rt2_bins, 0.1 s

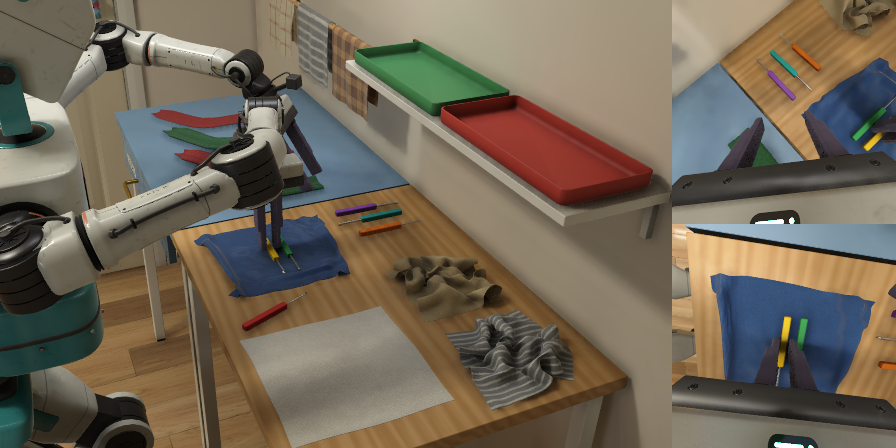R 466 53 802, 0 1 -100, 100 -1 0, 16. L 602 185 853, 41 -28 -87, -57 -82 -1, 70. Base. Camera 96 -1138 1554, 34 80 -50, 92 -39 0

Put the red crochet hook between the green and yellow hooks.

0 128 128 133 128 128 128 223 128 128 128 128 128 128 115 128 128 128
